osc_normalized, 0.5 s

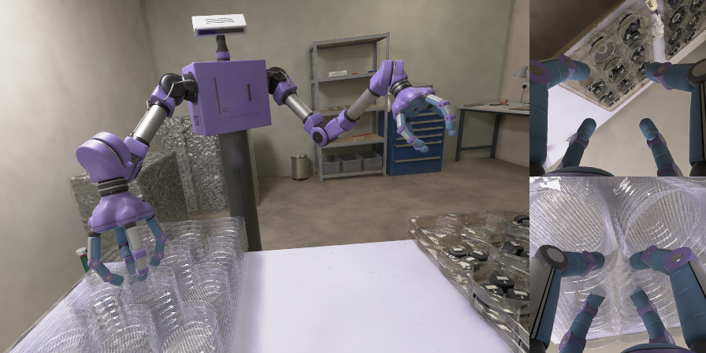R 623 -547 112, 26 0 -97, 94 21 25, 53, tips 0 -36 179, 34 0 179, 0 36 179, -37 -1 179. L 801 318 282, 66 -10 -74, 27 96 12, 100, tips 0 60 179, 60 0 179, 0 -60 179, -60 0 179. Camera 1240 -526 462, -84 46 -29, 51 85 -11

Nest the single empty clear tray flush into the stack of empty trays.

[0.000, -0.001, -0.007, -0.008, 0.005, 0.001, 0.38, 0.000, -0.109, 0.032, 0.129, 0.002, 0.045, -0.004, 0.116, 0.040, -0.105, 0.016, 0.028, 0.000, 0.000, 0.000, 0.000, 0.000, 0.000, -0.02, 0.000, 0.000, 0.000, 0.000, 0.000, 0.000, 0.000, 0.000, 0.000, 0.000, 0.000, 0.000]
